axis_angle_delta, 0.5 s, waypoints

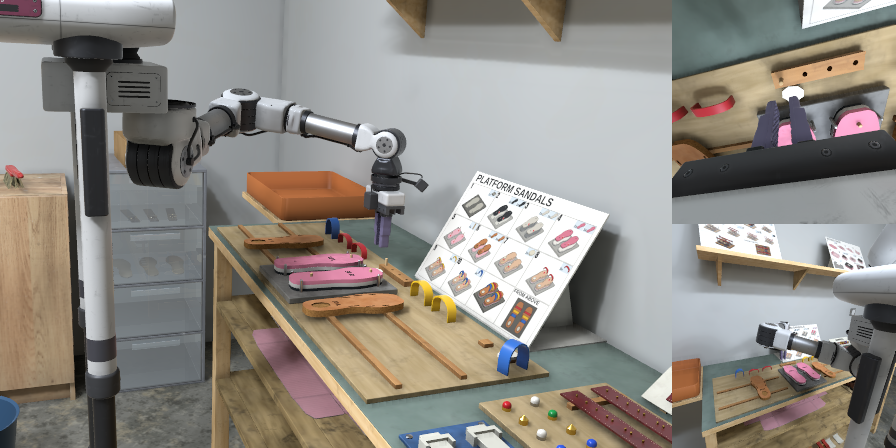R 744 52 81, -1 -1 -100, 1 -100 1, 15. Base. Camera 50 -1341 508, 37 90 -25, 93 -37 6

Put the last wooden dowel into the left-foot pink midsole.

position: 1.2 0.0 -0.7; rotation: 0.12 -0.99 -0.04 0.6
base: 0.0 0.0 0.0
